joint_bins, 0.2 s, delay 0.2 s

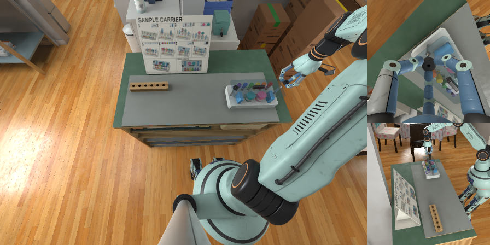R joints 38 32 84 5 58 -151, 431 -345 979, -1 -1 -100, -36 93 0, 23, tips 0 -20 146, 17 10 146, -17 10 146. Torso joints 270. Base. Camera 29 207 1493, 36 -2 -93, -4 -100 0

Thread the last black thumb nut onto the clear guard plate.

128 129 128 128 127 128 14 128 128 128 128 128 128 128 128 128 128 128 128 128
